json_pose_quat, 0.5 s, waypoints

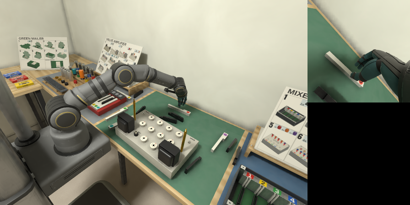R 665 -172 56, 0 0 -100, 100 6 0, 21, tips 13 22 105, 18 57 106, 4 56 106. Base. Camera -87 -539 610, 65 51 -56, 64 -77 5
{"arm": {"position": [0.665, -0.172, 0.056], "rotation": [0.001, -0.687, -0.727, -0.001], "gripper": 0.021, "thumb": [0.013, 0.022, 0.105], "index": [0.018, 0.057, 0.106], "middle": [0.004, 0.056, 0.106]}, "base": [0.000, 0.000, 0.000]}

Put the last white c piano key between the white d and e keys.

{"arm": {"position": [0.666, -0.172, 0.020], "rotation": [0.001, -0.686, -0.727, -0.001], "index": [0.018, 0.056, 0.106]}}
